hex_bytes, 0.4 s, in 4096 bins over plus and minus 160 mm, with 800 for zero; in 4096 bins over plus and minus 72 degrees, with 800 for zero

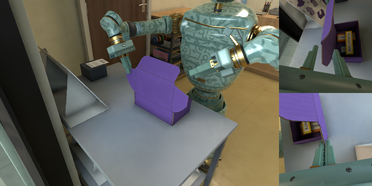R -44 363 726, 35 88 -32, -70 1 -72, 2. L 191 288 554, -76 57 32, 62 49 61, 35. Base. Camera 534, 0 55 83, 100 0 0

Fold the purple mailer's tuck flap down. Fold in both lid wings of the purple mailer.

800800800800800800FF16D977183368B6A1694ADD800800800
